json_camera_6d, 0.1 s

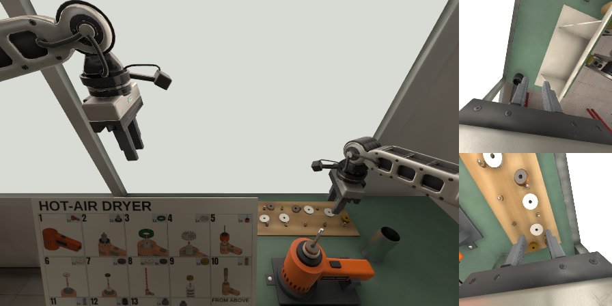R 328 161 581, 0 80 60, 14 -59 79, 39. L -198 -8 385, 0 80 61, 8 60 -79, 28. Base. Head 9 37. Camera 1358, 0 -80 -61
{"right": {"position": [0.328, 0.161, 0.581], "rotation": [-0.990, -0.082, 0.112, 0.139, -0.595, 0.792], "gripper": 0.039}, "left": {"position": [-0.198, -0.008, 0.385], "rotation": [0.996, -0.050, 0.068, 0.084, 0.604, -0.792], "gripper": 0.028}, "base": [0.000, 0.000, 0.000], "head": [0.163, 0.651]}

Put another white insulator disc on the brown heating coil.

{"right": {"position": [0.330, 0.169, 0.590], "rotation": [-0.993, -0.070, 0.098, 0.120, -0.600, 0.791], "gripper": 0.039}, "left": {"position": [-0.198, -0.008, 0.384], "rotation": [0.996, -0.051, 0.066, 0.084, 0.604, -0.793], "gripper": 0.028}, "base": [0.000, 0.000, 0.000], "head": [0.163, 0.650]}
